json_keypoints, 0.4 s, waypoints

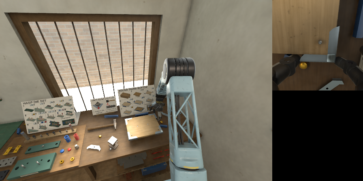R 713 -173 72, 0 2 -100, 100 1 0, 71, tips 0 -48 176, 30 96 176, 0 46 178, -30 106 172. Base. Head -12 33. Camera 27 185 871, 82 -18 -55, -21 -98 0
{"arm": {"points": [712.9, -175.3, 192.0, 667.6, -173.0, 72.0, 758.5, -172.0, 72.1], "thumb": [0.0, -48.3, 175.9], "index": [30.3, 95.8, 175.8], "middle": [0.0, 46.0, 178.1], "ring": [-30.3, 105.6, 171.9]}, "base": [0.0, 0.0, 0.000], "head": [-0.212, 0.584]}

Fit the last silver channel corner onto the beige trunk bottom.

{"arm": {"points": [709.9, -174.0, 192.1, 664.6, -171.6, 72.2, 755.1, -170.6, 72.2], "thumb": [0.0, -49.2, 175.9], "index": [30.3, 95.6, 175.9], "middle": [0.0, 47.2, 178.1], "ring": [-30.3, 107.1, 171.4]}, "base": [0.1, 0.0, 0.000]}
